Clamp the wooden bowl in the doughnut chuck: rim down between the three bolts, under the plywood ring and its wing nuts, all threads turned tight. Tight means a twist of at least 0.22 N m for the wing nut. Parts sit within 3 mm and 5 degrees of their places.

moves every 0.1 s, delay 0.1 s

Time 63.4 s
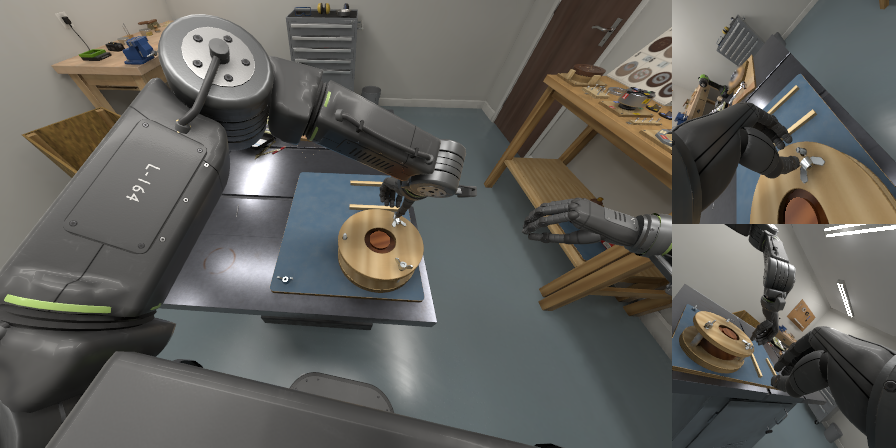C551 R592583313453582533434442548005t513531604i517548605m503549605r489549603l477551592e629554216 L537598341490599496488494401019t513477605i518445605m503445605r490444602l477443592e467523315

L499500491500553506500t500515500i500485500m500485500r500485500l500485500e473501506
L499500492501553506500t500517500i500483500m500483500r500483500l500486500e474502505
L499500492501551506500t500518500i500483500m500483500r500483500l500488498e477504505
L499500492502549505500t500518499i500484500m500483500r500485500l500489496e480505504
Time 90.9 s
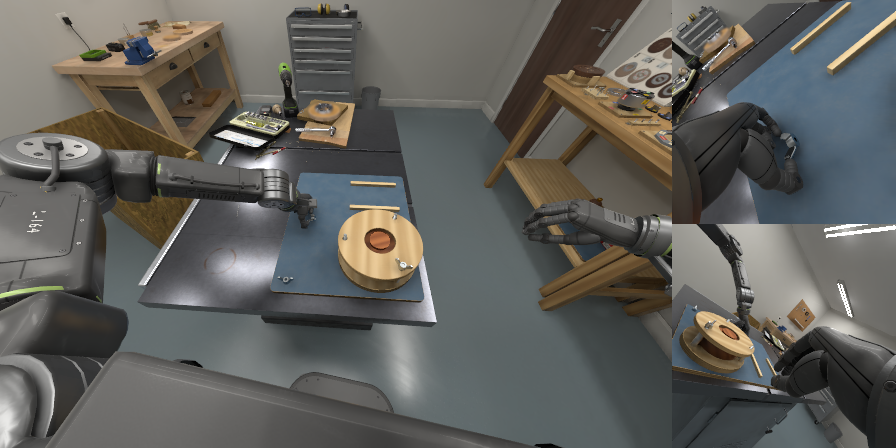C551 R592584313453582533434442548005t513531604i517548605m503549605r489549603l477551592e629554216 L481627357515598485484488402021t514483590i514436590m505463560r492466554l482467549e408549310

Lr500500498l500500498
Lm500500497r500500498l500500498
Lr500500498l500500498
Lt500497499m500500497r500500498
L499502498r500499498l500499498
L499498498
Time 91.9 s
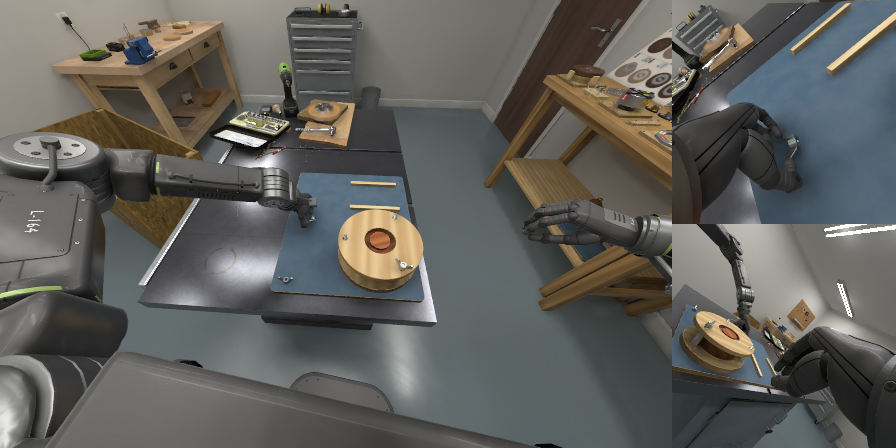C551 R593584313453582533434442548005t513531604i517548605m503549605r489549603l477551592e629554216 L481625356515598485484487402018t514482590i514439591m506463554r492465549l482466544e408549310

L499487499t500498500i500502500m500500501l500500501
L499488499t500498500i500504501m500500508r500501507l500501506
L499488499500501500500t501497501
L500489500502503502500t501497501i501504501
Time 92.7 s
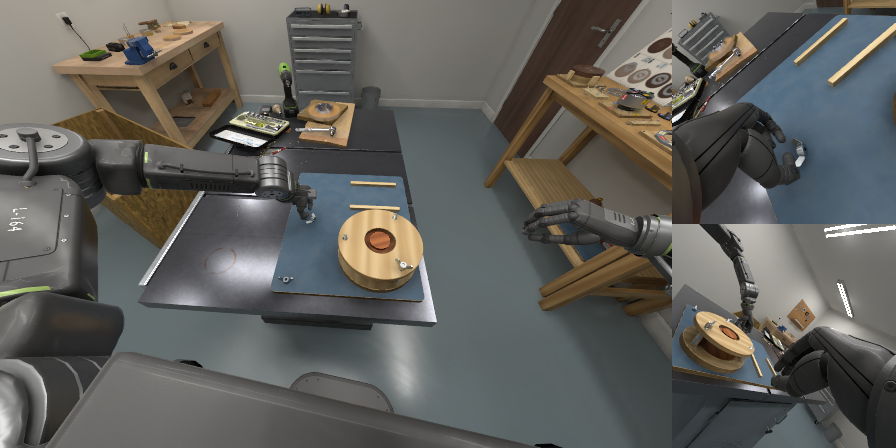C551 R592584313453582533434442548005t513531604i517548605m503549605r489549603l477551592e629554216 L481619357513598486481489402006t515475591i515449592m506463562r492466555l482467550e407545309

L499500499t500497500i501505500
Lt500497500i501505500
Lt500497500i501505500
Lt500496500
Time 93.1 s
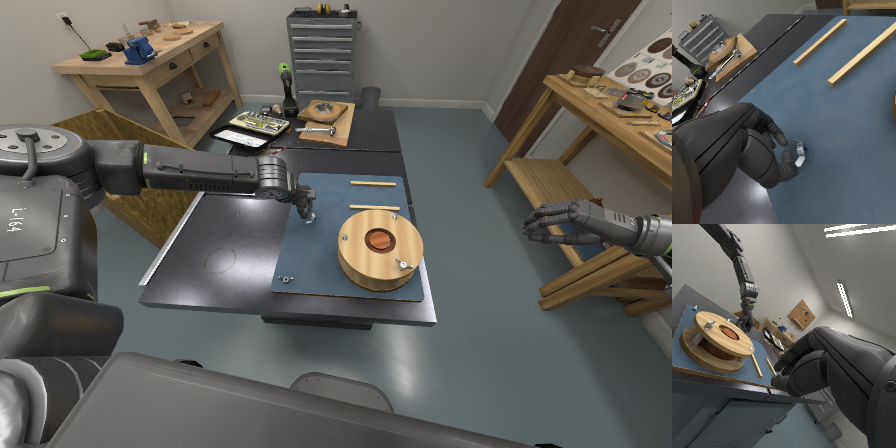C551 R593584313453582533434442548005t513531604i517548605m503549605r489549603l477551592e629554216 L481619357513598486481489402000t515472591i516455592m506463562r492466555l482467550e407546309

L499499499t500496500
Lt500498501i499499502
Lt500506507i497488510
Lt499524514i496471514
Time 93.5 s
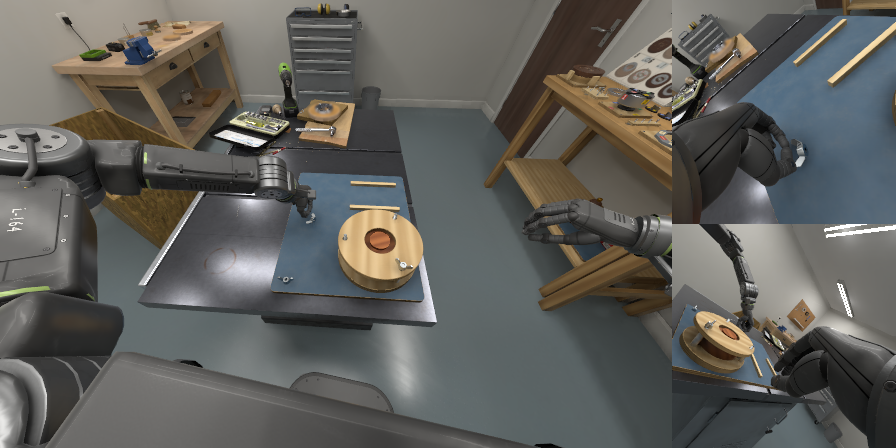C551 R593584313453582533434442548005t513531604i517548605m503549605r489549603l477551592e629554216 L481619357513598486481489402000t515469592i516456594m506463562r492466555l482467550e407546309

Lt500533512i497463509
Lt499530505i499470501
Lt499520499i501484498
Li501492498
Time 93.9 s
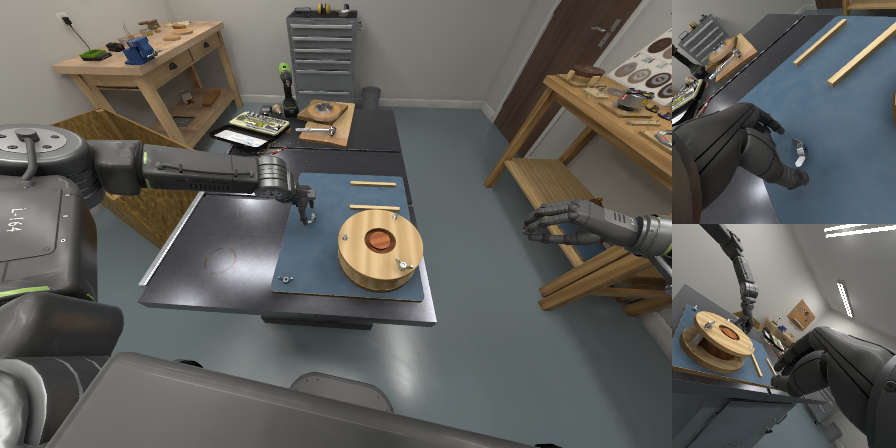C551 R593584313453582533434442548005t513531604i517548605m503549605r489549603l477551592e629554216 L481619357513598486481489402050t514503605i512417605m506463562r492466555l482467550e407546309

Lt499505498
hold
Lt500501500
Lt500497501i500503501
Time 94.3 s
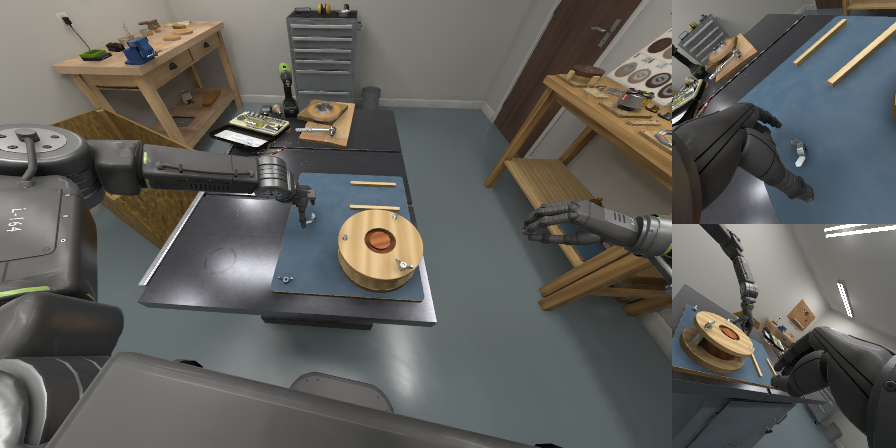C551 R593584313453582533434442548005t513531604i517548605m503549605r489549603l477551592e629554216 L481619357513598486481489402060t513510603i513411604m506463562r492466555l482467550e407546309

L500499500499505498500t500488502i500513502
L500499501498511496500t500484501i500517501
L500499502497518494500t500487500i500514500
L500498503496523492500t500490500i500511500
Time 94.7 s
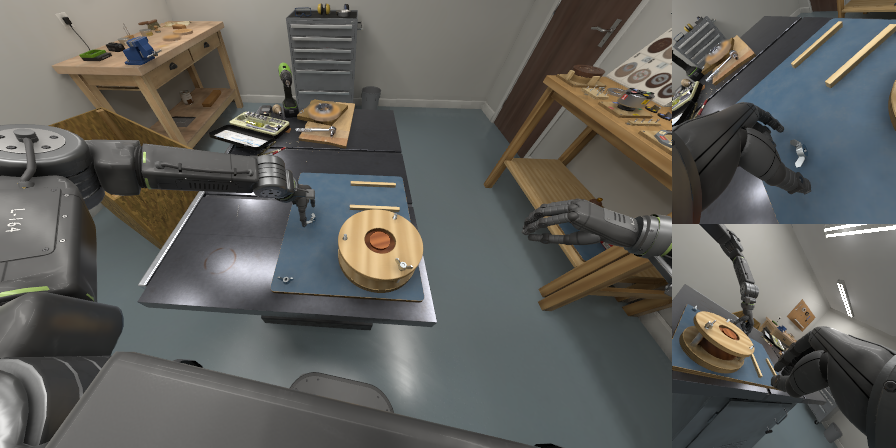C551 R592584313453582533434442548005t513531604i517548605m503549605r489549603l477551592e629554216 L481619357514598484474488404040t513497605i513426605m506463562r492466555l482467550e406546308

L501498504496527490500t500489500i500513500
L502497504496528489500t500487500i500512500
L502497505496528489500t500490500i500511500
L502497505496528489500t500490500i500504500
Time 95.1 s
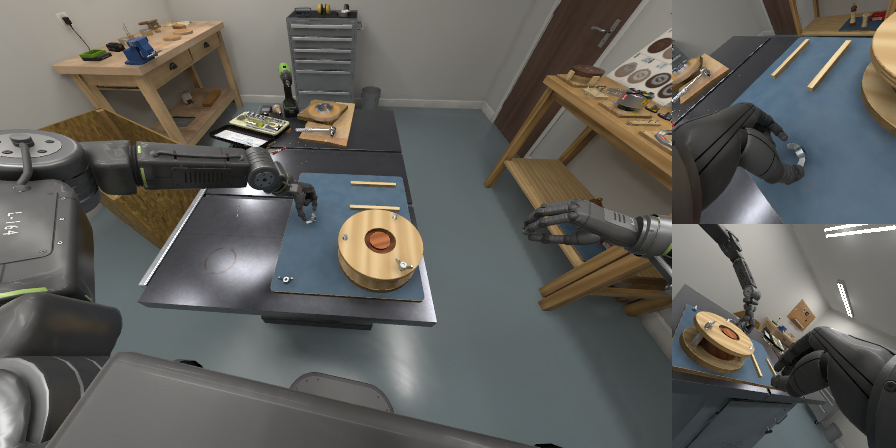C551 R593584313453582533434442548005t513531604i517548605m503549605r489549603l477551592e629554216 L482618358518595475449487415021t513485605i513439605m506463562r492466555l482467550e405547308

L502497504496528489500t500497500i500504500
L503497503496529489500t500496500
L503497503496528489500t500496499i500505499m500500499
L503497503496528489500t500499500i499500500m499500500
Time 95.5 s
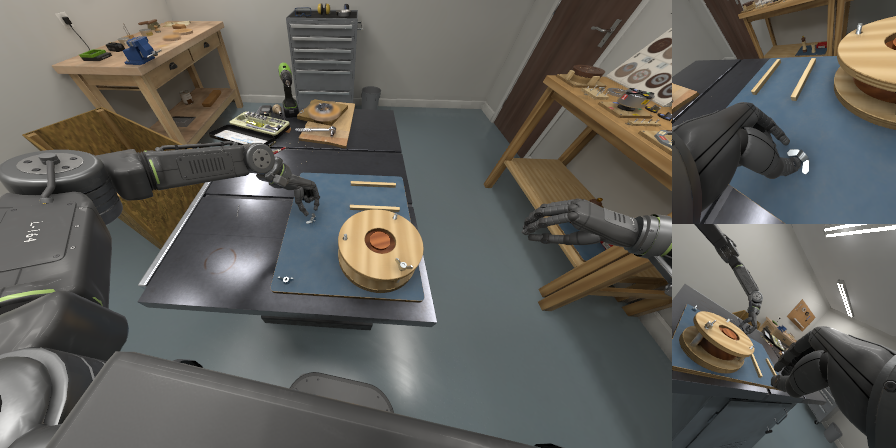C551 R593584313453582533434442548005t513531604i517548605m503549605r489549603l477551592e629554216 L483617359519591463421491439010t513477605i513446605m506463562r492466555l482467550e408557310

L503497502496525490500t500499500i500499500
L502498501497521492500
L501499501498514494500
L500499500499508497500
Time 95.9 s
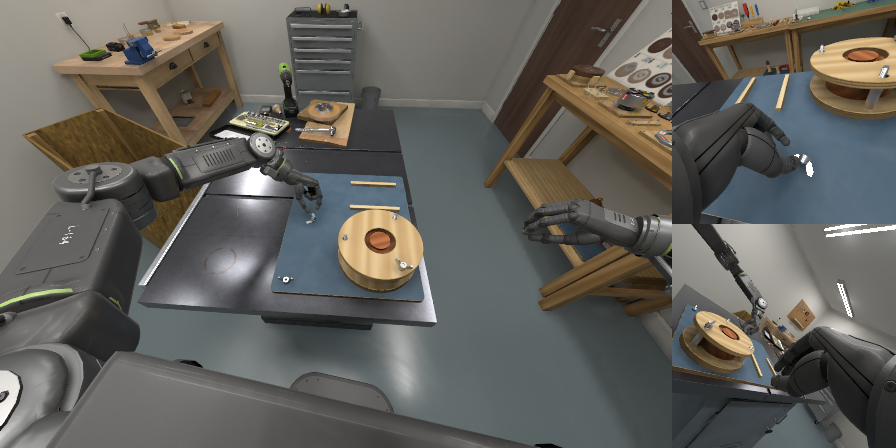C551 R592584313453582533434442548005t513531604i517548605m503549605r489549603l477551592e629554216 L484616360517587455408498461008t513476605i513446605m505463562r492466555l482467550e414562313

hold
hold
hold
L499509499500498500500e502501501
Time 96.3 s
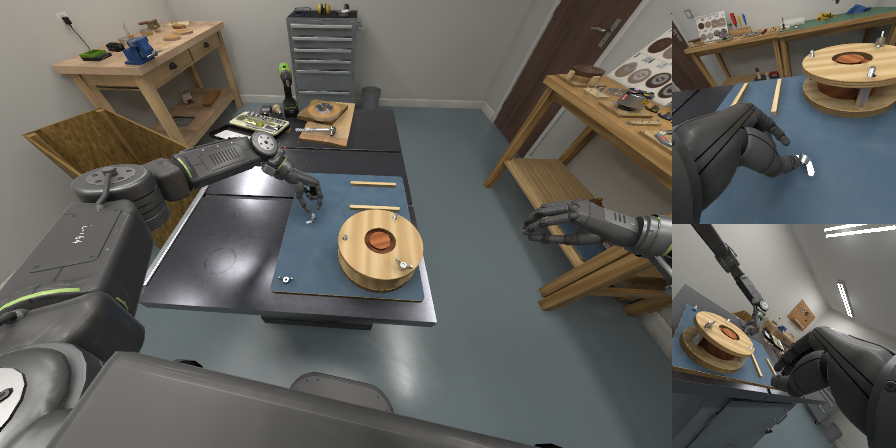C551 R592584313453582533434442548005t513531604i517548605m503549605r489549603l477551592e629554216 L484616360516587453405500468008t513475605i513446605m505463562r492466555l482467550e417563314

L498517498
L498521498500498500500
L498518499
L499511499
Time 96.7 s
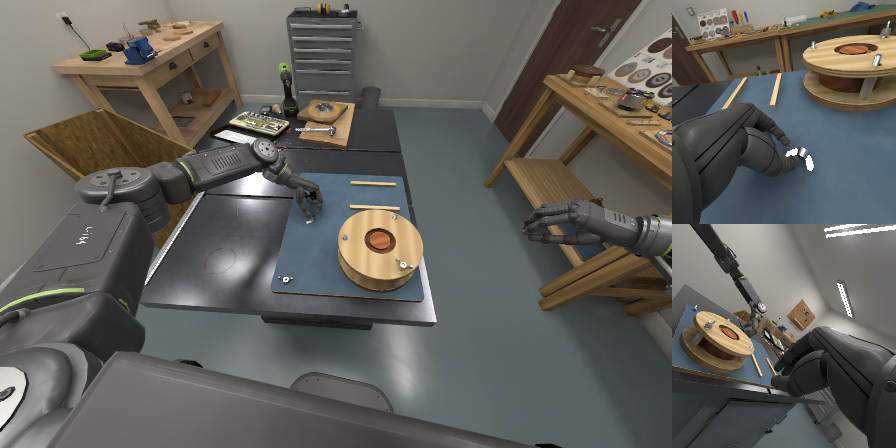C551 R593584313453582533434442548005t513531604i517548605m503549605r489549603l477551592e629554216 L484622360517586453406500466008t513475605i513446605m505463562r492466555l482467550e417565314

hold
hold
Lt499497500i500501500
Lt499495500i500504500
Lt499494500
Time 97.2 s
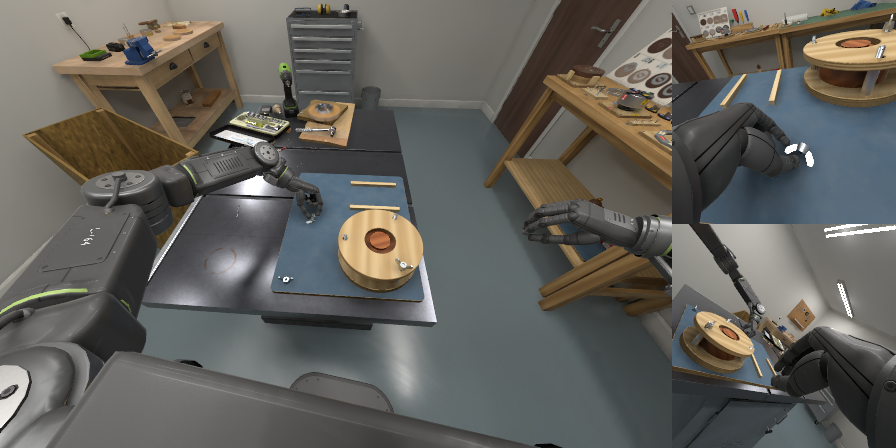C551 R593584313453582533434442548005t513531604i517548605m503549605r489549603l477551592e629554216 L484623360517586453406500466007t513475605i513447605m505463562r492466555l482467550e417566314

Lt499493499i500504500
Lt499492499i500504500
Lt499492499i500504500
Lt499491499i500504500m501500500
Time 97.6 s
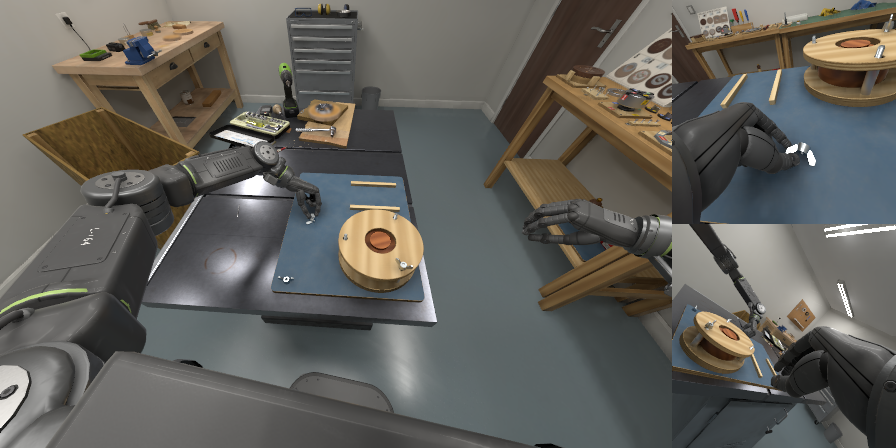C551 R593584313453582533434442548005t513531604i517548605m503549605r489549603l477551592e630554217 L484623360517586453406500466003t514473606i513452605m505463562r492466555l482467550e418566314

Lt499490499i500504500
Lt500490497i501505498
Lt500484494i502510495m500500497r500500498l501500498
Lt501480492i503514494
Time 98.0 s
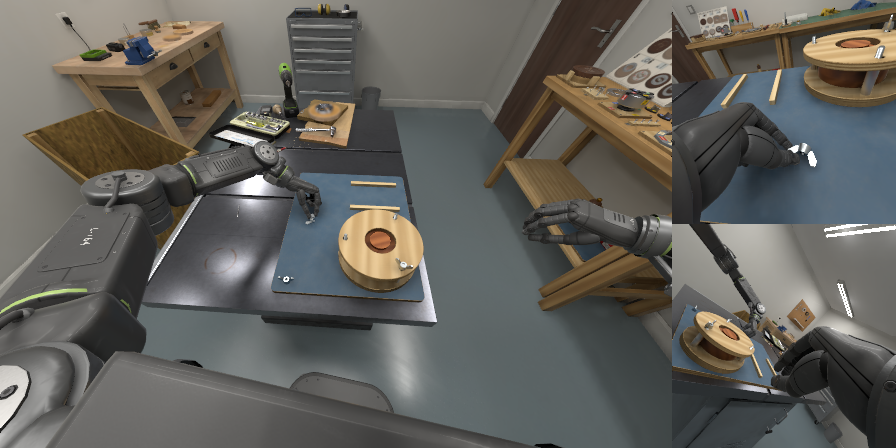C551 R593584313453582533434442548005t513531604i517548605m503549605r489549603l477551592e630554217 L484623361517586453406500466001t514472606i514454605m506463562r492466555l482467549e418566314

Lr500500498
Lt500489496i501508497m500500497r500500498l500500498
Lt500488495i500509496r500500498
Lt499500500i498498501m500500504r500500503l500500503
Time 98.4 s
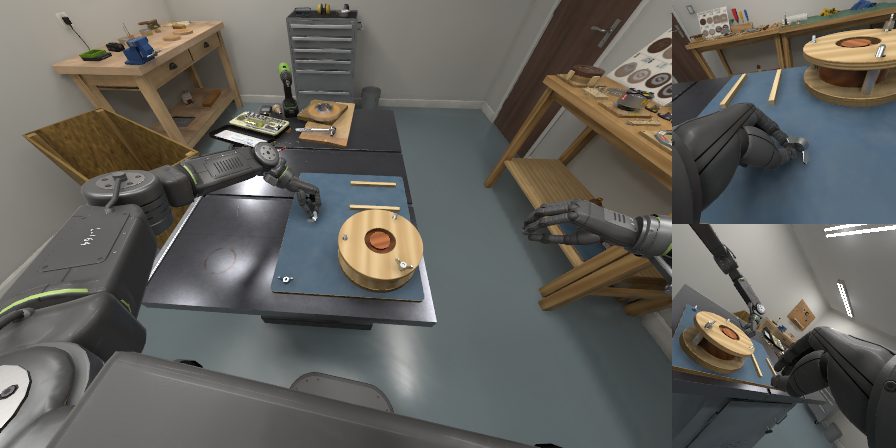C551 R593584313453582533434442548005t513531604i517548605m503549605r489549603l477551592e629554216 L484623360517586453406500466000t514465604i515457604m505463558r492466552l482467547e417566314

Lt498498500i499500501l500500503
Lt499498501i500501501
Lt499497499i500502499m500500501
Lt499499499i500501499
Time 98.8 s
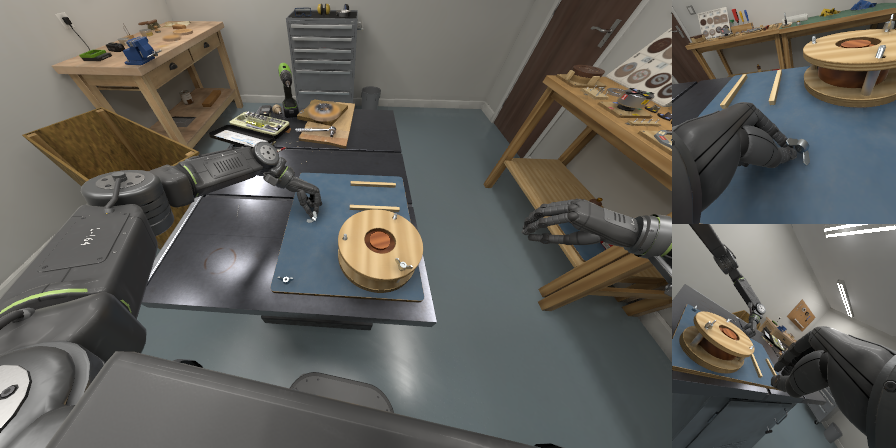C551 R592584313453582533434442548005t513531604i517548605m503549605r489549603l477551592e629554216 L484623360517586453406500466000t514465605i514455606m505463563r492466556l482467550e417566314

Lt499505499i500496499
Lt499509500i499491500
Lt499510500i499491500
Lt499511501i499492501
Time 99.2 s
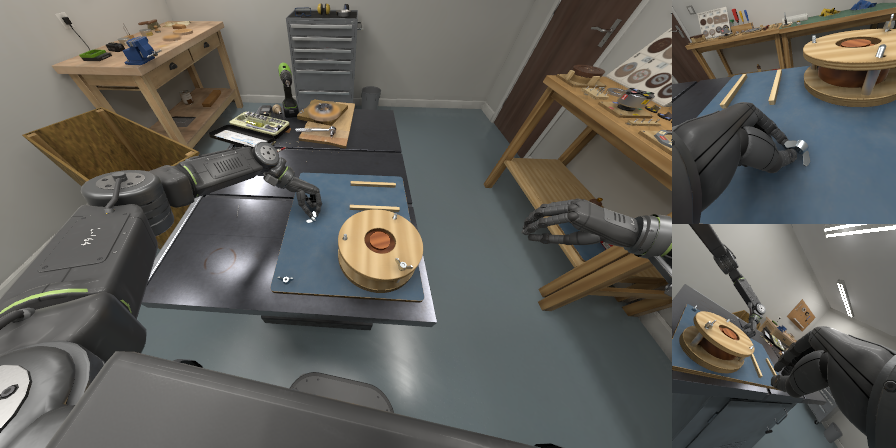C551 R592584313453582533434442548005t513531604i517548605m503549605r489549603l477551592e629554216 L484623360517586453406500466001t514470604i513450605m505463563r492466556l482467550e417566314

Lt498509501i499493501
Lt498508501i499494501
Lt498507501i499494501
L499494499t498508501i499493501
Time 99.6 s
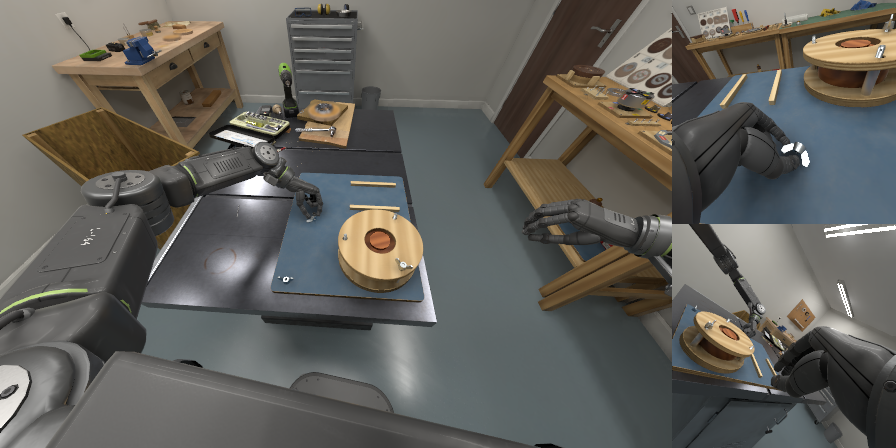C551 R592584313453582533434442548005t513531604i517548605m503549605r489549603l477551592e629554216 L484623360517586453406500466009t513476604i513446605m505463563r492466556l482467550e417566314

L499486499i499493500
L498478499501497501500t499509500i500491500
L498475498503494501500t500499500i500500499
L497482496507486503500t501502500i500498500
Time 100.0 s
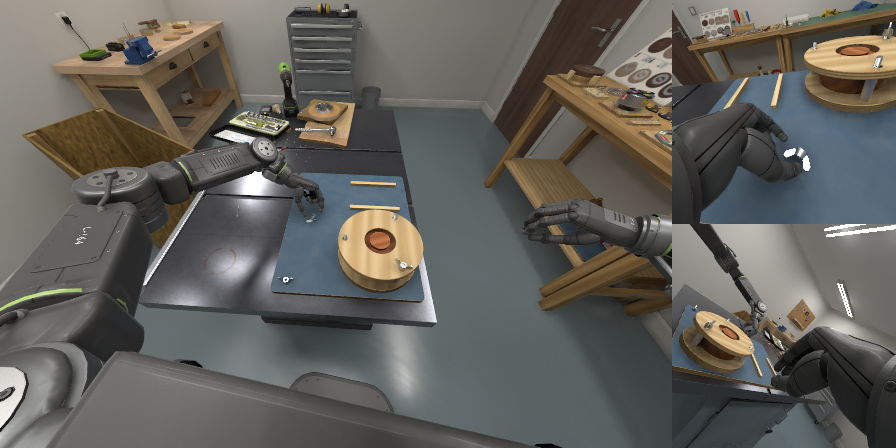C551 R592584313453582533434442548005t513531604i517548605m503549605r489549603l477551592e629554216 L484618360518587454407499463022t512485605i512437605m505463563r492466556l482467550e415563313

L497490494511477504500t501499500i500501500e465480481
L496498492514470505500t501506499i500494500e463474479
Re500499502 L496501491516466504500t500501500i500497500e469469480
L497502491516467504500t500505500i500495500e477467484
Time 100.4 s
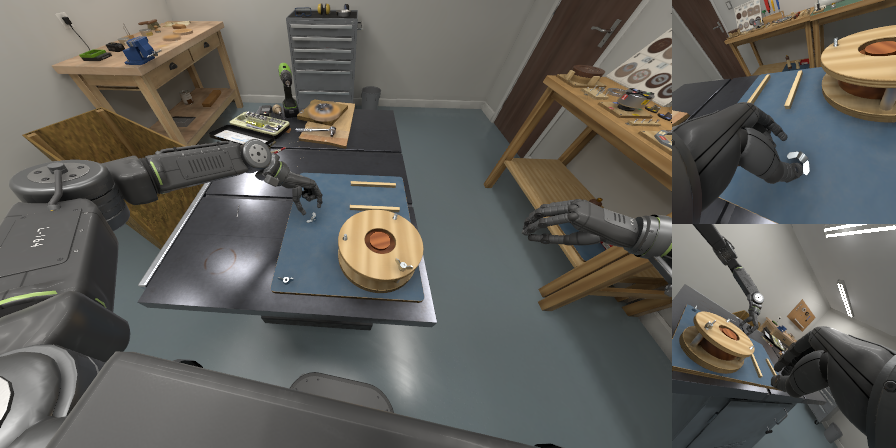C551 R593583313453582533434442548005t513531604i517548605m503549605r489549603l477551592e629554216 L483616359522594474422501437025t513487604i512434605m505463563r492466556l482467550e404555307

L499500490514470502500t500509500i500492500
L501500491512475501500t500505500i500496500
L501500493510480501500t500508500i500493500
L500499496508485501500t500511500i500489500
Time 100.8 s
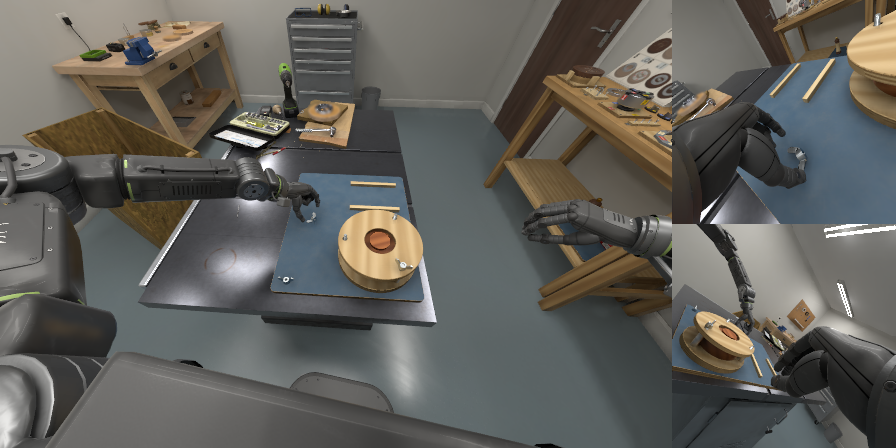C551 R593584313453582533434442548005t513531604i517548605m503549605r489549603l477551592e629554217 L483618357524597495445509417035t512494605i512428605m505463563r492466556l482467550e399550304

L499499499t500515499i500485499
Lt500513498i500488498
Li501494498
hold
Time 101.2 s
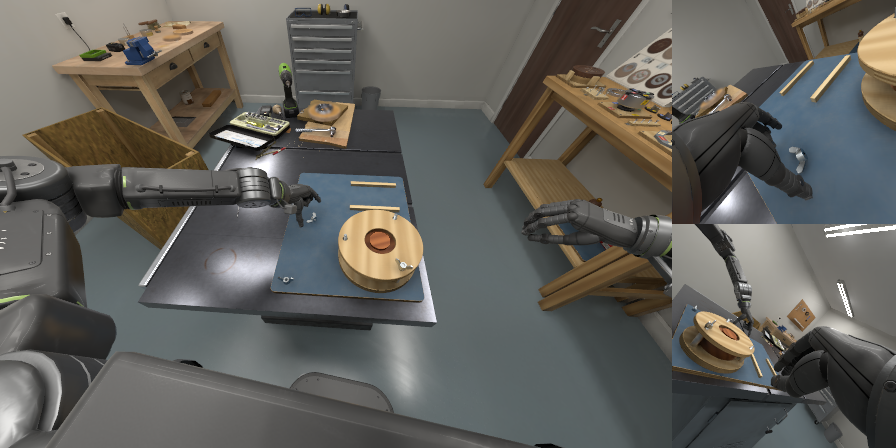C551 R593584313453582533434442548005t513531604i517548605m503549605r489549603l477551592e629554216 L483617357524597501451513414059t512509603i512412604m505463563r492466556l482467550e398552303

hold
Li500499500
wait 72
Lt501491501i500510500
Lt501487497i500516492
Lt500485490i500516488
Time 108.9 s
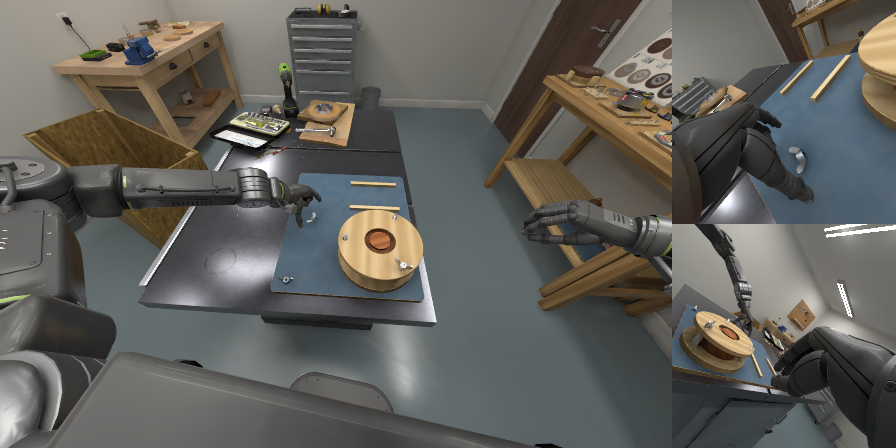C551 R593584313453582533434442548005t513531604i517548605m503549605r489549603l477551592e629554216 L482617357524597501451513414052t513506604i513418604m505463563r492466556l482467550e398552303

Lt500488491i500507494
Lt500495498i500502500m500500498r500500498l500500499
Lt500499497i500501497m499500500r499500500l500500501
Lt500500498i500500499l500500501
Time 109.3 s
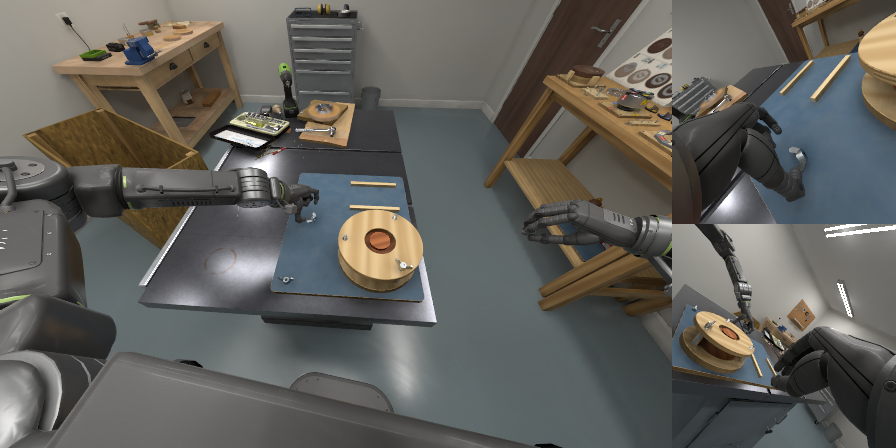C551 R593584313453582533434442548005t513531604i517548605m503549605r489549603l477551592e629554216 L482617357524597501451513414033t513492597i513429596m505463562r492466555l482467549e398552303

Lt500497498i500502500m500500499r500500499l500500499
Lt500500498i500500498m501500500r500501500l501500500
Lt500501501i500500499
Lt499498501i500503499m500500499r500500499l500500499
Lt500500498i500499500m500500501r500499500l499500500
Lt500498498i500501499m499500500l500500499
Lt500497498i500502499m500500498r500500498l500500498
L500504500500501500500t500501499i500499499m500500501r500500501l501500501
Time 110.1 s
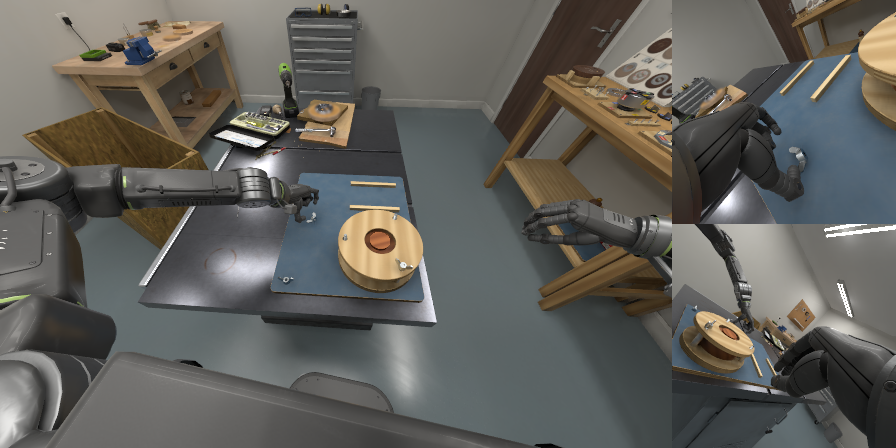C551 R593584313453582533434442548005t513531604i517548605m503549605r489549603l477551592e629554216 L482617357524597501451513414030t513490592i513432593m505463562r492466555l482467549e398552303

L500513502501504501500t500502499i500498499m500500501
L500520503502505502500
L500521503502505502500
L500517501
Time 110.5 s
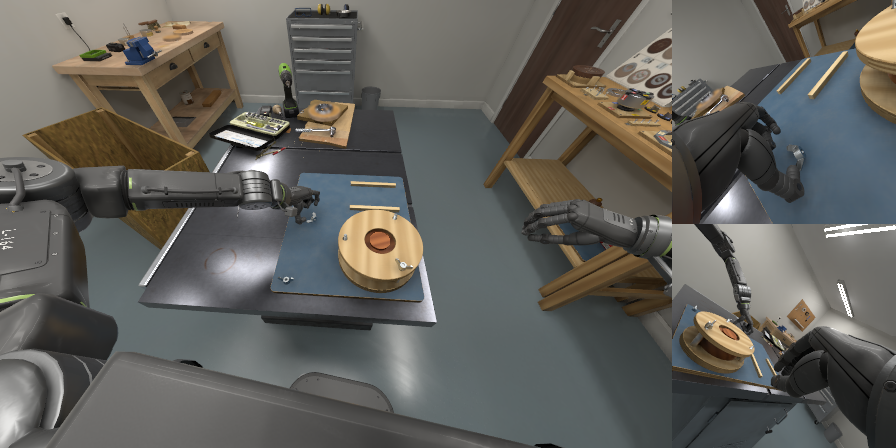C551 R593584313453582533434442548005t513531604i517548605m503549605r489549603l477551592e629554216 L483621358523597501448513415031t513491591i513431592m505463562r492466556l482467550e399553304

L500514500
L499510499
hold
Lt499500500
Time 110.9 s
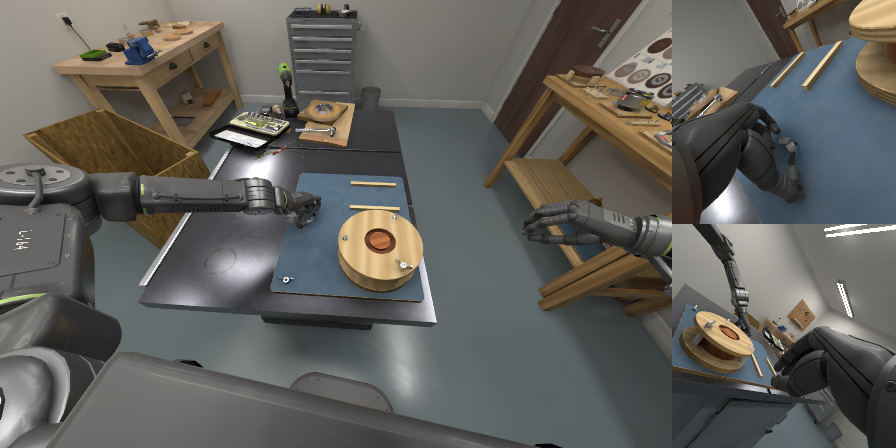C551 R593584313453582533434442548005t513531604i517548605m503549605r489549603l477551592e629554217 L483626359522598501446513417031t513491591i513430592m505463562r492466556l482467550e401556305

hold
hold
L498502499497502502500
L498501499495503503500t500502500
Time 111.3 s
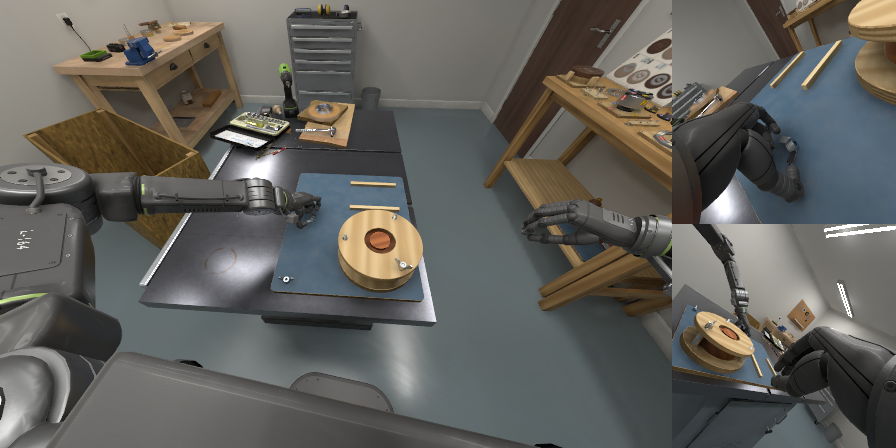C551 R593584314453582533434442548005t513531604i517548605m503549605r489549603l477551592e629554217 L483626359521598500445512417030t513490591i513430592m505463562r492466556l482467550e401556305

L498502499t499502500
L498502499t499503500
hold
L498502499
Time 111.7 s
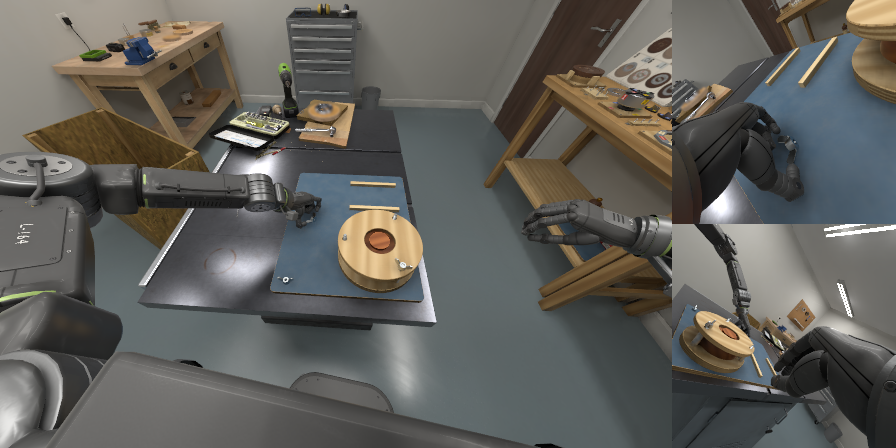C551 R592584313453582533434442548005t513531604i517548605m503549605r489549603l477551592e629554217 L482626358519598496443507418030t513489591i513430592m505463562r492466556l482467550e402553306

Lt498504500e502497502
Lt499497500i500505500
Lt500497500
Li501505500
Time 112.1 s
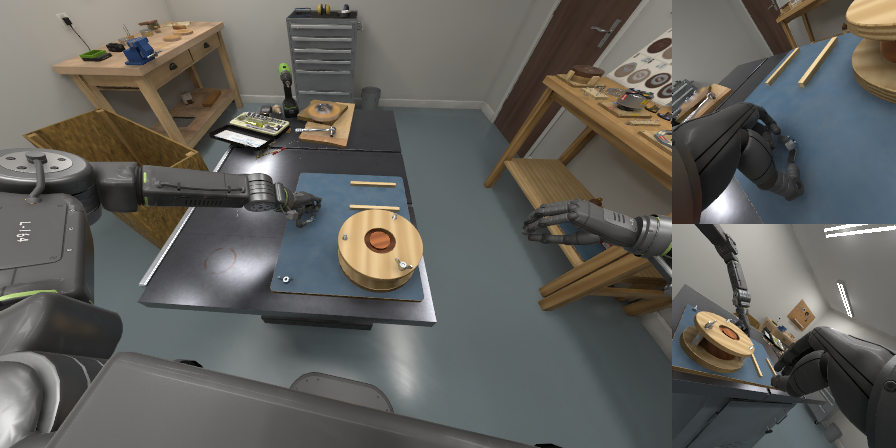C551 R592584313453582533434442548005t513531604i517548605m503549605r489549603l477551592e629554217 L482626358519598496443507418027t514488591i513434592m505463562r492466556l482467550e403552307

Lt500495500i501505500
Li501505500
Li500505500
L499501500
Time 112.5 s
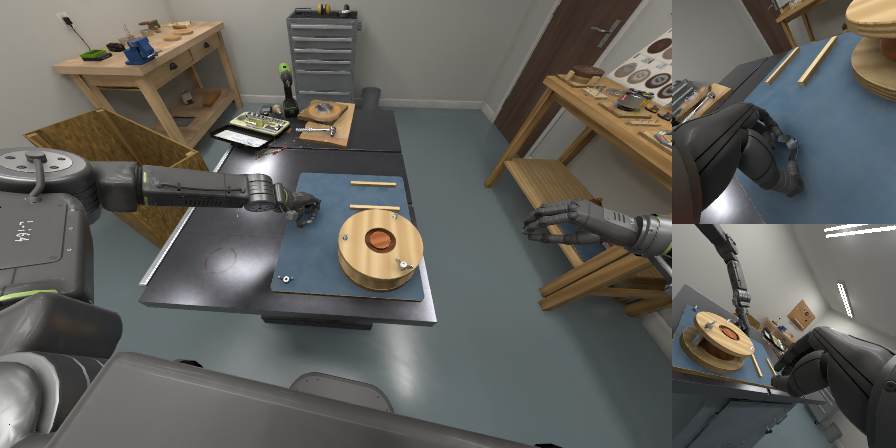C551 R593584314453582533434442548005t513531604i517548605m503549605r489549603l477551592e629554217 L482626358519598496443507418022t514486591i514439592m505463562r492466556l482467550e403552307

Lt499499500i500502499r500500499
Lt499496499i501504498m500500497r500500497l500500498
hold
Lt499495499i501505499l500500498
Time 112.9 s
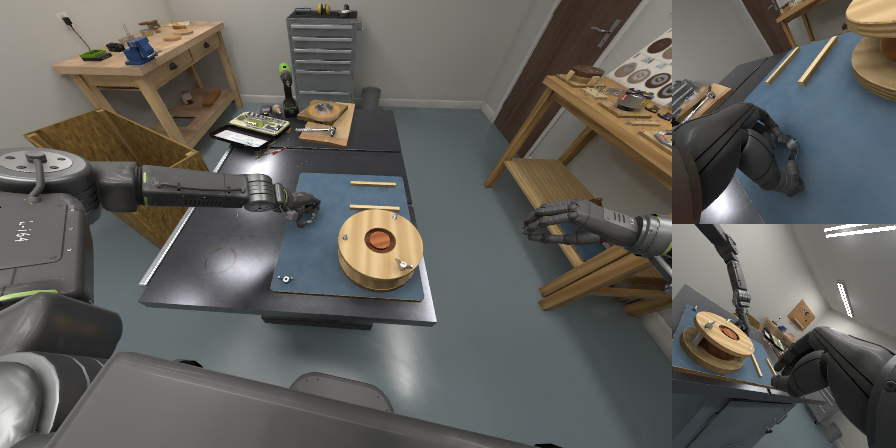C551 R593584313453582533434442548005t513531604i517548605m503549605r489549603l477551592e629554217 L482626358519598496443507418021t514486590i514440591m505463560r492466554l482467549e403552307

Lm500500497r500500498l501500498
Lr500500498
Lm500500497r500500498l500500498
hold
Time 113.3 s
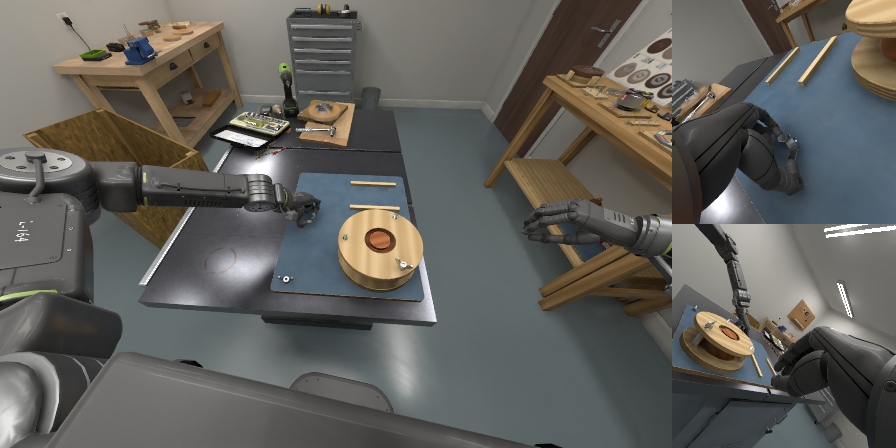C551 R593584314453582533434442548005t513531604i517548605m503549605r489549603l477551592e629554217 L482626358519598496443508418021t514485591i514439592m505463556r492466551l482467546e403552307

Lt499497499m500500498r500500498l500500498
hold
L499497500
L499493500
L500490500m500499499r500499499l500499499
L500488499t499498499i500504499l500499500
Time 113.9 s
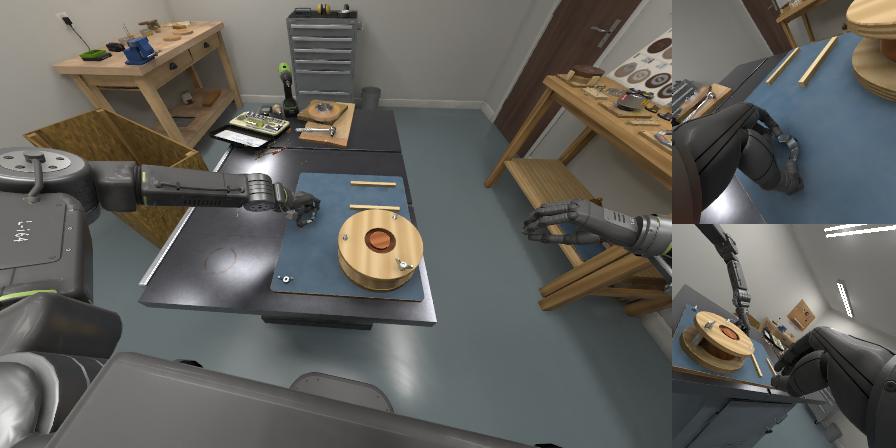C551 R593584313453582533434442548005t513531604i517548605m503549605r489549603l477551592e629554216 L482625358519598496443507418021t514485591i514439592m505463555r492466550l482467545e402551306

L499488498t500499499i500503499m500500501r500499500
L499487499m500501502l500500501
L499488499r500500501
L500488499500501501500m500500502l500500501
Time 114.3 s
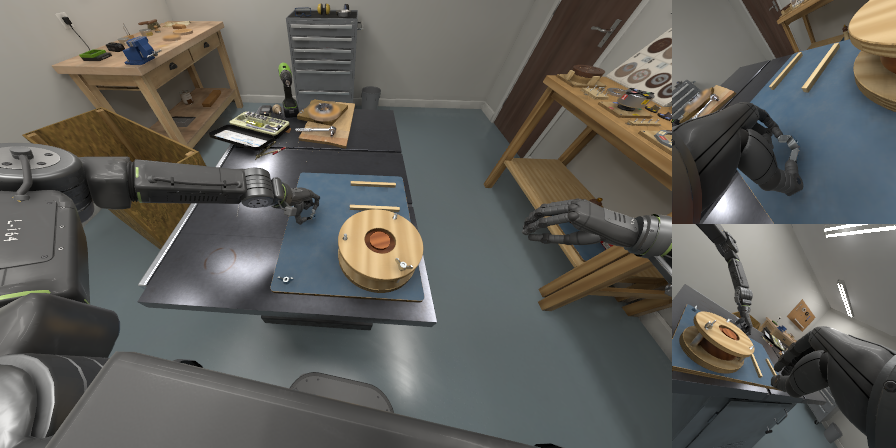C551 R593584313453582533434442548005t513531604i517548605m503549605r489549603l477551592e629554216 L482621358519598496443508418021t514485591i514439592m505463556r492465549l482466545e401549306

L500489500504503503500
L501490501508506505500
L502493502514510508500
L503496503518513511500
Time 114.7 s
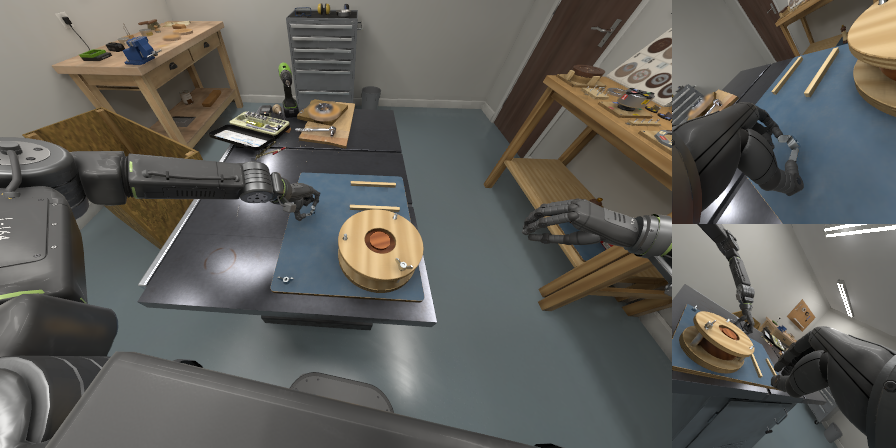C551 R593584313453582533434442548005t513531604i517548605m503549605r489549603l477551592e629554216 L482618359515599500440510421021t514485591i514439592m505463557r492465550l482466546e401547305

L503499504520514513500
L503500504521515514500
L503500504521515514500
L503500504521515513500
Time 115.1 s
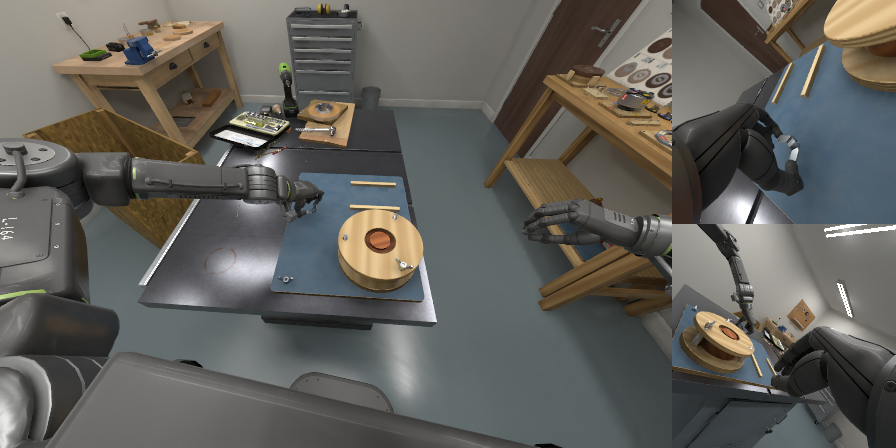C551 R593584313453582533434442548005t513531604i517548605m503549605r489549603l477551592e629554216 L483618361502598521426516435021t514485591i514439592m505463557r492465550l482466546e402549306

L502500504521515513500
L502501504521515513500
L502501504522515514500
L502501504522515514500e503507502
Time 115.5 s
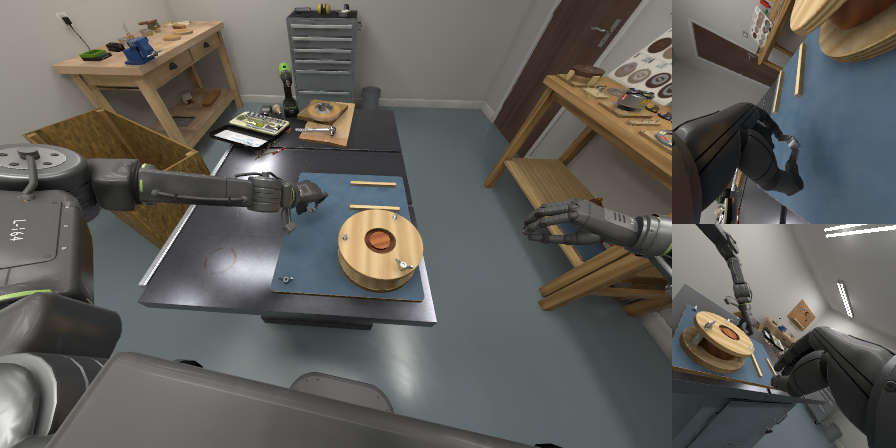C551 R593584313453582533434442548005t513531604i517548605m503549605r489549603l477551592e629554216 L484618363494589544413517453021t514485591i514439592m505463557r492465550l482466546e403551307

L502501504522515514500e503507502
L502501504521515513500e503505502
L502502504521515513500
L501502504521515513500
